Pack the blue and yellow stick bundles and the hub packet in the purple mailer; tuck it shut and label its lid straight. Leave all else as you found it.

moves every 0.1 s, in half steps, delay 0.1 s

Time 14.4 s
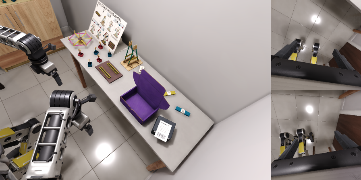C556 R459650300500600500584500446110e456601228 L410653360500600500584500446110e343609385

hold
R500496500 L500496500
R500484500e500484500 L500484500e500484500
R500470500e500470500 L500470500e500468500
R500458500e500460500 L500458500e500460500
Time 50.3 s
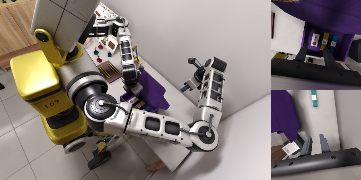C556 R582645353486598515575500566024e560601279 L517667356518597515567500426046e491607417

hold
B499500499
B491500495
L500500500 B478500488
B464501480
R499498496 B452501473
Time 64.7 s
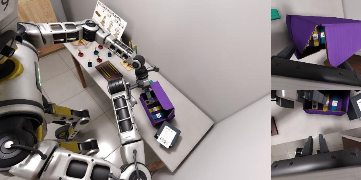C556 R511656334526594523566500425019e513613251 L541672354542580457500453412105e455610408

L489524485498502507503
hold
R504502502
hold
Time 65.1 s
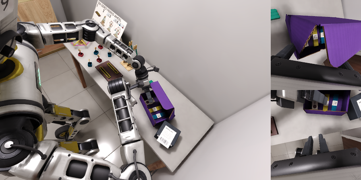C556 R511656334526594523566500425019e513613251 L541672354542580457500453412106e455610408

hold
R503500500 L489524488
L492514491500502506500
L493502495500500503500
L489490499
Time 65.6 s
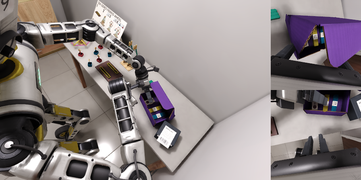C556 R511656334526594523566500425019e513613251 L541672354542580457499453412107e455610408

L481478503500500500500
L471470507
L464462511
L460452515e471462537
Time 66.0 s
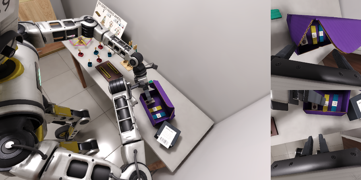C556 R512656334526594523566500425019e513613251 L538667355543579457499452412107e452607413

L458448516e469460537
L462452515e473464530
L471462513e479474522
L483478508e487488512
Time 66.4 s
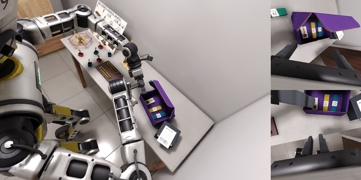C556 R511656334526594523566500425019e513612251 L528655359543579457499453412107e445597422

R500500500
hold
hold
hold
hold
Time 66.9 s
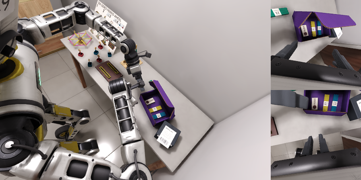C556 R511656334526594523566500425019e513612251 L527653360542580457500453412107e444597422

L503500500
hold
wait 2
R527498491500496494500 L507502507514502498485
R558494480500492492504 L516502515530504494466
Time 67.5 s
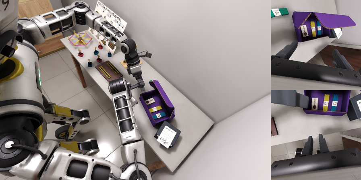C556 R511656334526594523566500425019e513612251 L527653360542580457499453412107e444597422

R584492470499488487500e492480453 L523500520539504492500
R598490468501486483500 L524498521543504491481
R602490467501486483500 L526498522544504489500
R604488465501486483505 L526498522544504489483
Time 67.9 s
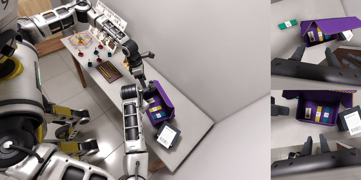C556 R528654328533591525572493431023e511609242 L532653364546586478494478403054e449590417

R605488467502484482500 L526498522543504491500
R602490467501486483500 L526500522541504492493
R595502473499488484500 L527514518531504493500
R583514487501490486500 L529526514520502495500
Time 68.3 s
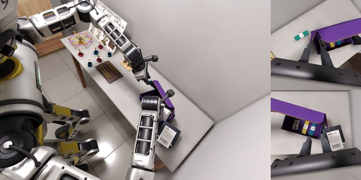C556 R554652320542586530578483440028e508608235 L538653369553585507490514402030e456586408

R558532501 L526534508e517514477
R535544514500498497500 L522532504
R522544518 L517528504500500500500
R516534515500500500490e506510522 L514524504500500500488
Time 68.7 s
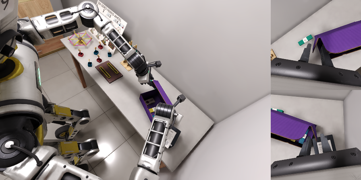C556 R566659321544584532579480443028e509612239 L544660371554584512490520403030e459590403

R510518508e504500510 L507514502
R503506503 L503504500
L500500500
R499500499500500500482 L500500500500500500482
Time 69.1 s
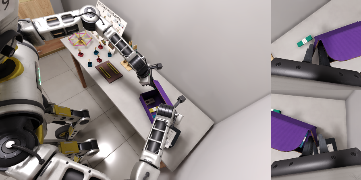C556 R568663322544584532579480443018e510612241 L545663371554584512490520403018e460591403

hold
hold
hold
R499498501501506504500 L496500498497492503500
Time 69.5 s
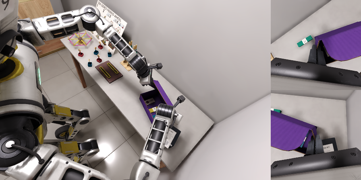C556 R567663322544584533580480443002e510612241 L545663372554584512490520403002e460591403

R497496506501510507500 L492498497493484504500
R492494510501514513500 L487496498490480507500
R491494511501516513500 L487496498490476507500
R488496514501518513500 L486496499490470507500
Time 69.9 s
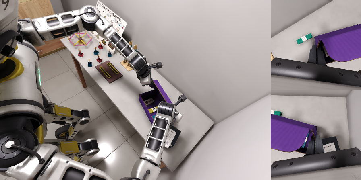C556 R566662323542586530577485438002e511612243 L543662371550586513499515401002e460591403

R487496515502518511500 L482496498490466504500
R484498515505520509500 L479498495490466501500e500492497
R480500513507520505500 L478500493492466497500e502490496
R478500512507520505500 L478502493493466495500e500492497
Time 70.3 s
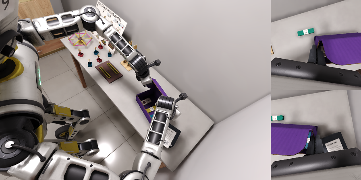C556 R563662327539588527566493426002e512612247 L539662370544588518526506404002e460590401

R480500513507520505500 L478502493493466495500
R480502513508520503500 L478502493496466496500
R478502515508520503500 L479502495496466496500
R477500513507518502500 L479502495495466494500
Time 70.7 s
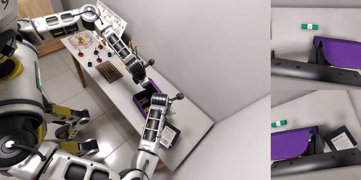C556 R559662329541588526556499417002e512613247 L535662369542588523547501412002e461589401

R475502512510516499500 L476504495498466491500
R473508506516512491500 L471510489504474483500
R470514503518506484500 L467514487510480478500e506496486
R469516499517498480500 L464518490512486478500e509498481
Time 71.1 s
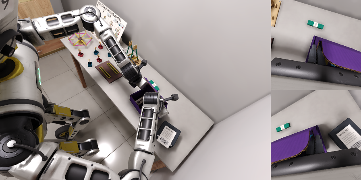C556 R554663331546584528545505411002e511616246 L529663367544584533565495425002e461589400

R470518497514492477500 L464518490517494480500
R473520497513488475500 L464520493518498481500
R475520496513486475500 L464522493519500483500
R476520497513486475500 L464522493521500481500
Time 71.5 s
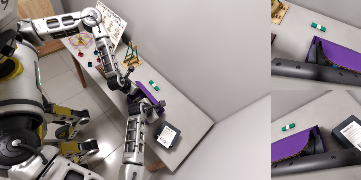C556 R548666331558570541551508414002e506621237 L521666366555570545569493428002e463590396

R476520497513486475500 L464524493522500483500
R479520498511486476500 L466524493521500484500
R482520498511486476500e477520478 L471524494522500485500e508550474
R487520498510490478500 L479522495520500487500e505552476
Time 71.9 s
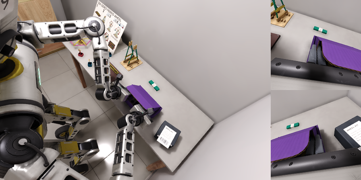C556 R542671330566551555562504421002e498628229 L513671364565551557568496427002e467599387

R492518497509494481500 L489520497516502488500e502546479
R497514497508496485500 L494518497513504491500e499540487
R497512497506496486500 L496516498513502494500e498534491
R499508499503498492500 L499510499507502496500
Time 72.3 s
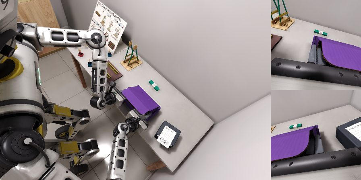C556 R541675329570537561566501425002e494634227 L510674363570536562566499425002e467608383

hold
hold
R500500500499500501514
hold
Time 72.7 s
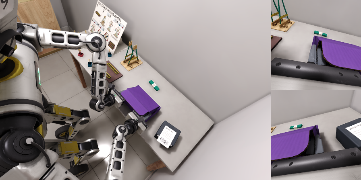C556 R541676329571534562566500425002e493634227 L510675363571534562566500425002e467609383

R500500500
R500500500500500500500
R499500499
R485492487
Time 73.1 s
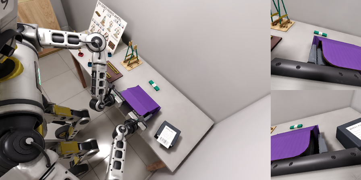C556 R540675329570535562566500425016e493634227 L510675363571534562566500425002e467609383

R469484472
R459480461
R455476460499500501500
R448472464494500508500
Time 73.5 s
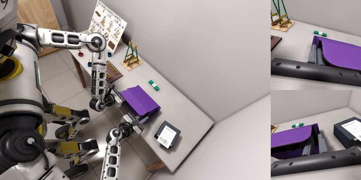C556 R532671322570535562566500425016e490630219 L510675363571534562566500425002e467609383

R448468472488500514500
R454466488479502524500
R457464504471502534500
R461464522466500539500
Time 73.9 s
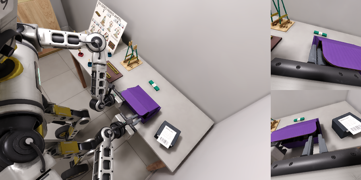C556 R521663318563556554565501424016e492623217 L510675363571534562566500425002e467609383

R464466538463498542500e572482583
R471470551463498542500e578480610
R478474556463500542500
R485486549467500538500
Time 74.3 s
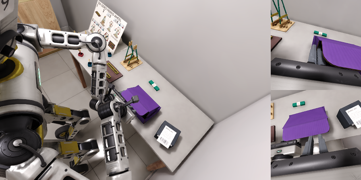C556 R515657328540585535566500425016e508619239 L510675363571534562566500425002e467609383

R491502535473500533500
R495506518483500520500
R498504507494500508500
hold
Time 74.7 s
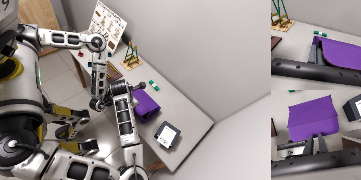C556 R513657333526594523566500425016e511618250 L510675363571534562566500425002e467609383

R500500500
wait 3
R499500499
hold
R500500500
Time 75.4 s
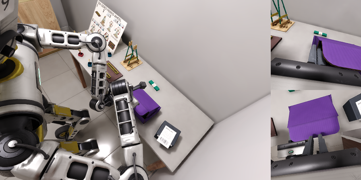C556 R513657333526594523566500425016e511618250 L510675363571534562566500425002e467609383

hold
hold
R499514501
R496526501
R496528501
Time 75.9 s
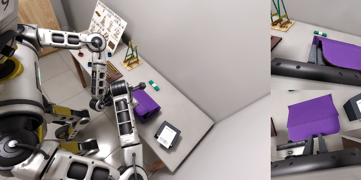C556 R513659333526594523566500425016e511619250 L510675363571534562566500425002e467609383

R497524500
R500522500
R500524500 L500502500497500503514
L500500500
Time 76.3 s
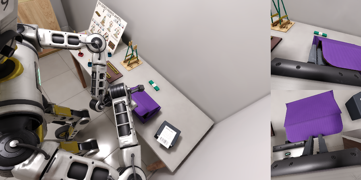C556 R512662333526594523566500425016e510620250 L510676363571532562566501425004e467609382

R500516500
hold
R500500500 L499500499
L486494488
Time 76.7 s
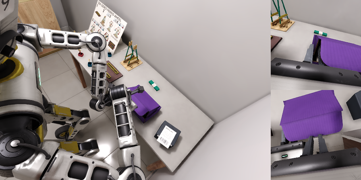C556 R512665333526594523566500425016e510622250 L510675363571535562566500425016e467609383

L471486477
L456482478500496500500
L445484490499494501503e500502497
L442492520497490503500e496498517
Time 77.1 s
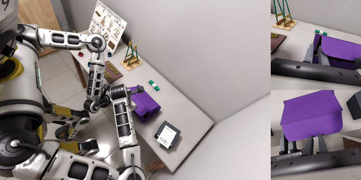C556 R512665333526594523566500425016e510622250 L501672359569536563567500426019e467609382

L445498550494486503500e493490531
L455502552494486503500e494484527
L469500537497490503500e496486517
L482500519499494501500e498492510
